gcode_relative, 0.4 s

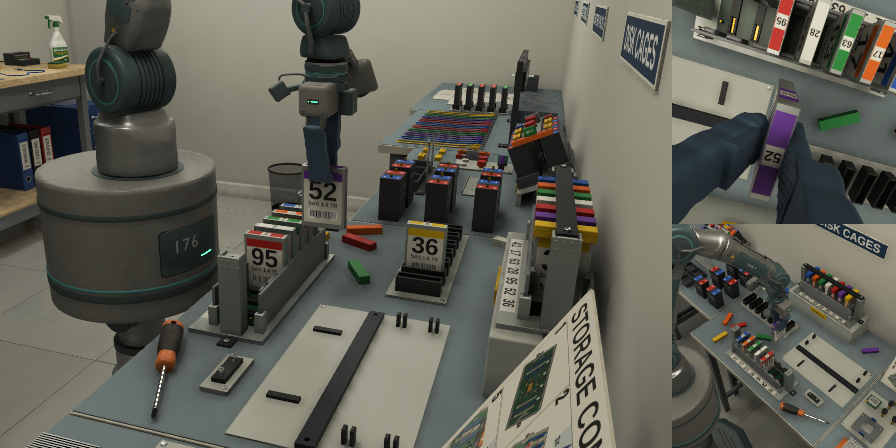R 479 -12 1068, 1 2 -100, -27 96 1, 14. Base. Camera 1017 -831 1343, -50 79 -34, 84 54 2

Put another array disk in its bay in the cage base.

G91 G1 X-54.2 Y-68.7 Z-34.0 A0.0 B0.0 C0.0 S0.2
